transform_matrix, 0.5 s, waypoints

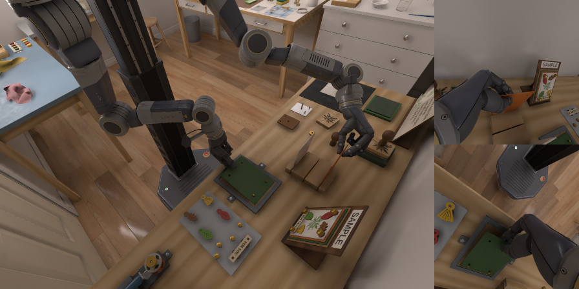R 409 -30 835, 79 4 -62, -62 7 -78, 3, tips 14 34 125, 22 52 126, 5 53 126, -10 42 56, -22 42 51. L 679 179 935, -1 -80 -60, -100 -2 4, 0, tips 15 -39 124, 24 -51 125, 4 -52 124, -10 -40 62, -21 -40 55. Base. Camera 723 -316 1484, -50 39 -77, 71 70 -11
right matrix: -0.011 -0.616 0.787 0.409 -0.997 0.065 0.038 -0.030 -0.075 -0.785 -0.615 0.835; gripper: 0.003; thumb: 0.014 0.034 0.125; index: 0.022 0.052 0.126; middle: 0.005 0.053 0.126; ring: -0.010 0.042 0.056; little: -0.022 0.042 0.051
left matrix: 0.043 -0.999 -0.011 0.679 -0.601 -0.017 -0.799 0.179 0.798 0.041 -0.601 0.935; gripper: 0.000; thumb: 0.015 -0.039 0.124; index: 0.024 -0.051 0.125; middle: 0.004 -0.052 0.124; ring: -0.010 -0.040 0.062; little: -0.021 -0.040 0.055
base: 0.000 0.000 0.000

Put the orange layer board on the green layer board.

right matrix: -0.011 -0.617 0.787 0.409 -0.997 0.064 0.037 -0.030 -0.073 -0.784 -0.616 0.835; gripper: 0.015; thumb: 0.015 0.033 0.124; index: 0.024 0.062 0.126; middle: 0.006 0.062 0.126; ring: -0.010 0.040 0.064; little: -0.021 0.040 0.056
left matrix: 0.043 -0.999 -0.012 0.679 -0.602 -0.016 -0.799 0.179 0.798 0.041 -0.602 0.935; thumb: 0.018 -0.062 0.113; index: 0.020 -0.039 0.119; middle: 0.005 -0.042 0.119; ring: -0.010 -0.041 0.057; little: -0.021 -0.041 0.052
